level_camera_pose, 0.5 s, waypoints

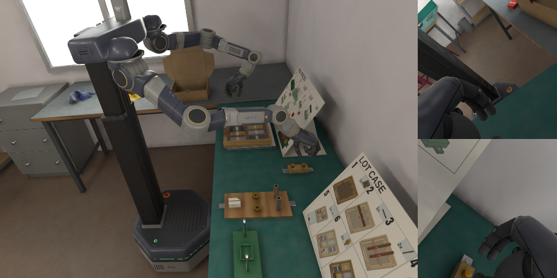R 311 693 843, 4 100 0, 100 -4 -5, 24, tips 15 28 124, 24 66 125, 6 66 125, -10 40 66, -22 39 60. L 71 645 1357, -2 100 -1, 100 2 -5, 28, tips 15 -25 124, 24 -67 125, 6 -68 125, -10 -40 66, -22 -39 60. Base. Camera 782, -7 56 82, 99 12 0
R578673461504600500600496495024t500500500i500500500m500500500r500500500l500500500 L518661589498600499600502495028t500500500i500500500m500500500r500500500l500500500 B500500500

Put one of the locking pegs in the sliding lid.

L520660595496600500600504495028m500499500
